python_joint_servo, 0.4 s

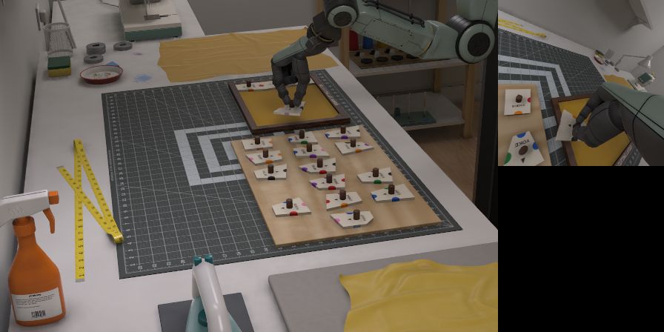R joints 26 5 111 -29 -92 48, 478 -291 77, 0 1 -100, 16 -99 -1, 0, tips 19 42 148, 22 68 150, 8 55 76, -13 51 67. Torso joints 779. Base. Camera 1790 1010 795, -60 -67 -44, -73 68 -5
arm.servo_j([0.455, 0.094, 1.929, -0.505, -1.609, 0.829])
arm.gripper.move(0.000)
arm.move_thumb(0.019, 0.042, 0.148)
arm.move_index(0.022, 0.068, 0.150)
arm.move_middle(0.008, 0.055, 0.076)
arm.move_ring(-0.013, 0.051, 0.067)
torso.move(0.779)
base.move(0.000, 0.000, 0.000)

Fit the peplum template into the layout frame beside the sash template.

arm.servo_j([0.633, 0.271, 1.688, -0.627, -1.721, 1.122])
arm.move_thumb(0.021, 0.052, 0.146)
arm.move_index(0.023, 0.060, 0.147)
arm.move_middle(0.008, 0.054, 0.076)
